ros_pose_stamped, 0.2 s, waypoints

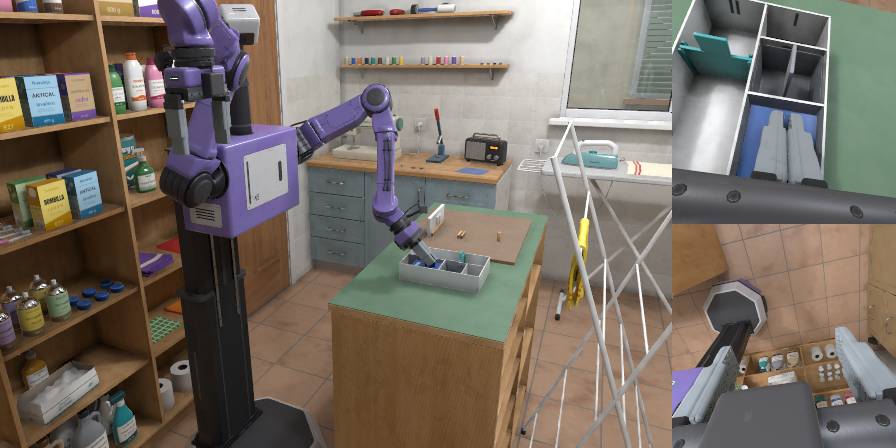R 341 -467 534, 0 0 -100, 0 -100 0, 94. L 526 256 64, 71 2 -71, 2 -100 0, 5. Base. Camera 956 -1130 690, -45 83 -33, 88 47 -2
right_pose: {position: {x: 0.3409, y: -0.4669, z: 0.5338}, orientation: {x: 1.000, y: 0.000, z: 0.000, w: 0.000}}
right_gripper: {position: 0.0940}
left_pose: {position: {x: 0.5263, y: 0.2556, z: 0.0642}, orientation: {x: -0.924, y: -0.010, z: -0.382, w: 0.006}}
left_gripper: {position: 0.0051}
base: {forward: 0.0000, left: 0.0000, turn_left: 0.000}

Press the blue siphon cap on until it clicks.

right_pose: {position: {x: 0.3393, y: -0.4678, z: 0.5336}, orientation: {x: 1.000, y: 0.000, z: 0.000, w: 0.000}}
left_pose: {position: {x: 0.5263, y: 0.2556, z: 0.0702}, orientation: {x: -0.923, y: -0.013, z: -0.385, w: 0.005}}
left_gripper: {position: 0.0002}
